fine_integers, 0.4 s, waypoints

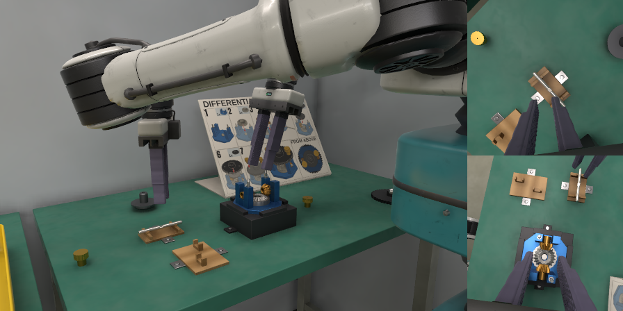R 501 51 146, -1 30 -95, 100 3 0, 40. L 553 269 95, 0 0 -100, 85 -53 0, 22. Base. Camera -154 526 351, 83 -51 -23, -53 -85 -1
50079,5134,14650,-20250,-20812,-3146,4003,55322,26910,9459,-27472,-15213,47,2245,0,0,0

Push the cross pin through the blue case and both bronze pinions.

50081,5133,14646,-20251,-20813,-3144,4003,56207,30982,6992,-22993,-21400,-17,2245,0,-1,-3
